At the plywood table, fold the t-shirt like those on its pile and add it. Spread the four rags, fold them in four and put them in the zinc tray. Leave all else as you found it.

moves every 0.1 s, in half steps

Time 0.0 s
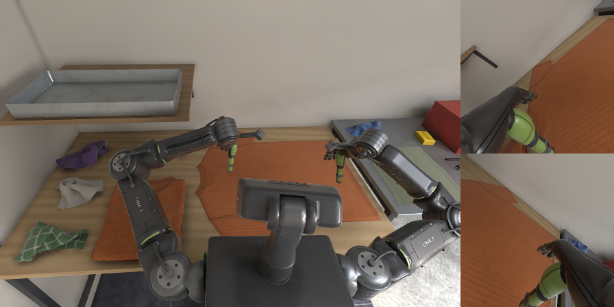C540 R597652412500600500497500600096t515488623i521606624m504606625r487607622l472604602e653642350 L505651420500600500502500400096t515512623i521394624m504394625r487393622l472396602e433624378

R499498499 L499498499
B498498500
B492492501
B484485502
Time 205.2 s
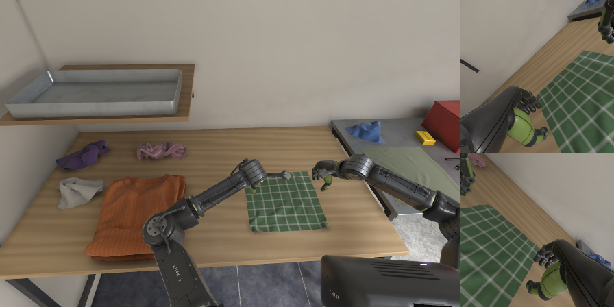C540 R591674416498600506478493597040t515519624i521574625m504574625r487574622l472576609e660640343 L527674409500600507494507400039t515480624i521426626m504427625r487426622l472424609e461647340

R491520588497502497500t500501500m500499500 L493520580497496500500
R490522587497500497500 L493522580497496500500
R489528584497500500500 L495528578497496500500
R492534578497500500500 L496536574497496500500
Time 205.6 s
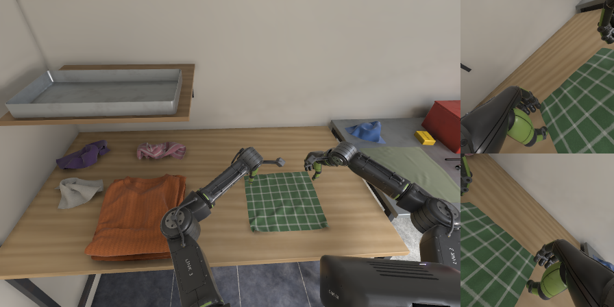C540 R589680435499600502478497598038t515521624i521574625m504573625r487574622l472576609e646643351 L526680427500600503497503400038t515480624i521427626m504427625r487426622l472424609e471648345

R495540563 L498542557
R496542544501500499500 L498544538500500500500
R498538520 L497540519
R499530504 L499530504
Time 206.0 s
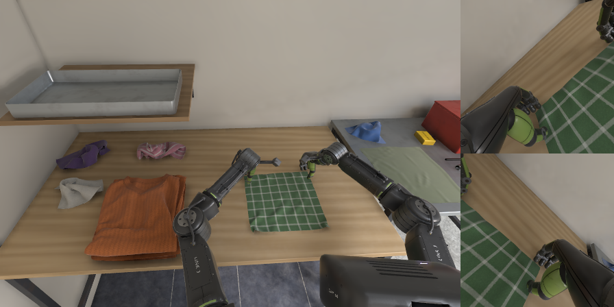C540 R588689443500600502478498598038t515521624i521574625m504573625r487574622l472576609e637647355 L526689434501600502497502400038t515480624i521427626m504427625r487426622l472424609e478652348

R500520497 L500520497
R500514497 L500514497
R500508497 L499506499
hold
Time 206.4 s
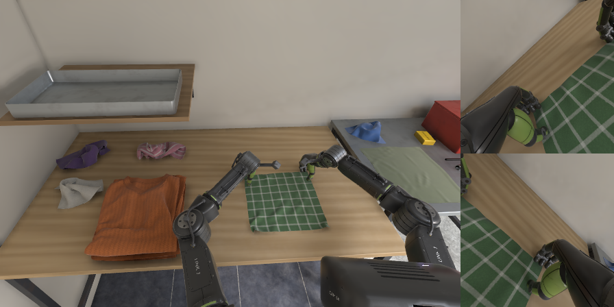C540 R588690443500600503478497597038t515521624i521574625m504573625r487574622l472576609e637649355 L526691434501600502497502400038t515479624i521427626m504427625r487426622l472424609e478654348

hold
R500506497r500497500l500497500 L500504497i500501500r500505500l500505500
R500506494t501505499i500498500m500499500r500495500l500495500 L500504494t501493499i500504499m500502499r500507500l500507500e494498498
R501504493t501503500i500496500m500496500r500497500l500497500 L498504493t501484497i499509498m500504499e494494500
R502504491t501504500m500495500r500497500l500497500 L498504493t503475493i499513497m500507498e494500498
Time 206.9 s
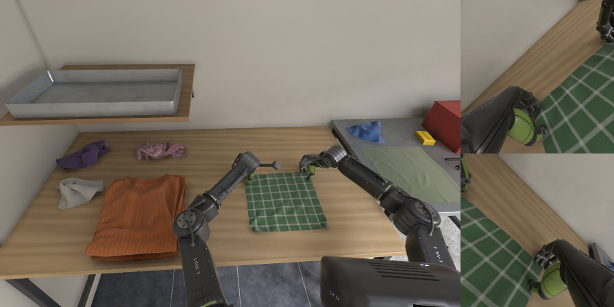C540 R588690442500600502478498597034t514523624i521572625m504572625r487570622l472572609e637649355 L526691433500600502497502400028t515473623i521432624m504429625r487432622l472430609e477653348

Ri500496500m500495500 L500502494t503474491i499514496m500508498r500502500l500502500
R501502493t500503500i500496500m500495500r500496500l500496500 L500500494t502482493i500511497m500508498r500504500l500504500
Ri500496500 L498498493t500491497m500506499r500505500l500505500
R501502493t501503500i500496500m500496500r500496500l500496500 L500498492i500508498m500505500r500504500l500504500
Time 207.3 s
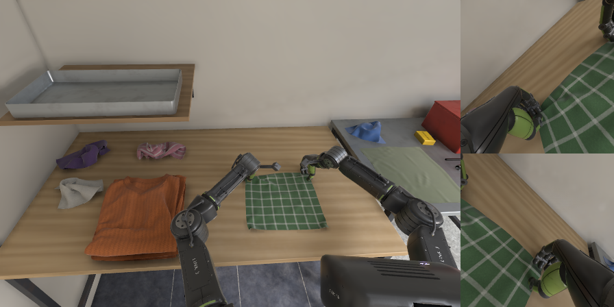C540 R588690442500600502478498598025t515527624i521567625m504566625r487566622l472568609e639648354 L526692433501600502497502400000t517454618i521440623m504438622r487436622l472434609e476653347

R502502491i500496500 L501498493i500509498r500504500l500504500
R502502491t500503500i500496500m500496500r500496500l500496500 L500498494t501492497i500510498m500503500r500504500l500504500
R501502493t500502501i500496500 L498498493
R501502493t500497501i500496500m500496500r500496500l501496500 L500500492t501490496i499512497m501503500r500503500l500503500
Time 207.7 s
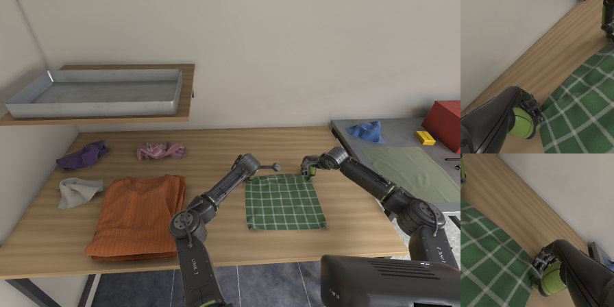C540 R589690441500600503478497597016t515531624i521562625m504561625r487562622l472564609e640648354 L526692432501600502497502400000t517454619i521441624m504442622r487441622l472439609e475653347

R501502493t501504499i500497499m500498499r500495500l501495500 L501500493t501489496i499512496m501503500
R501504493t502516495i500491497m500495498r500494500l500495500 L500500494m500503500r500503500l500503500
R501502493t503526490i499487495m500493497l500496500 Lt501491497i500511497
R501500496 Lt500493498m500502500r500502500l501502500
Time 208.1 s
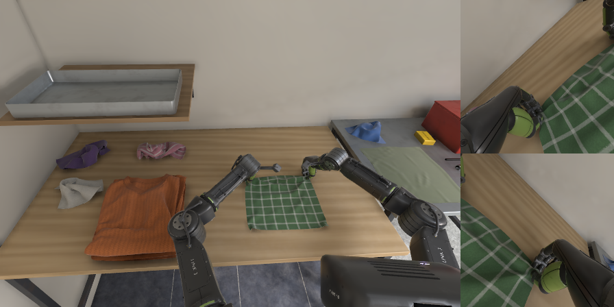C540 R589691440500600503478497598000t516542621i521555623m504556623r487555622l472558609e641649354 L526692431501600503497503400000t517453620i521441625m504444623r487444622l472442609e475653346

Rt502515494m500496499r500499500l500498500 Lt500496499i499510497r500502500
Rt502515493i500490496m500496499r500498500l500498500 Li499510497l500502500
Rt502515494i500489497l500498500 L500502497r500502500
Rt502517493i499488496m501495499r500498500l500498500 Lt500492497i499512496m500502499
Rt503519491i499486495m501495498r500498500l500498500 L498502496t502483492i499516494m500505498
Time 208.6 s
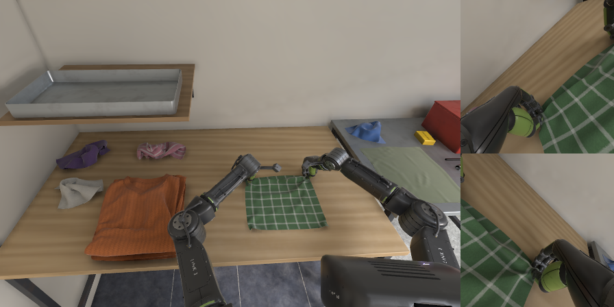C540 R589691439500600503478497598000t515543621i520556624m504553624r487553622l472554609e641649354 L526691431501600503497503400000t517454621i521441625m504444624r487447622l472445609e475653346

Rt503521490i499485494m500494498r500498500l500498500 Lt502482491i499517493
Rr500498500l500498500 Li499518493m500505498l500501500
Lt502482491m500505498r500501500
Rt503522489i499484494m501494497r500498500l500499500 Lm500506498
Li500519493l500501500
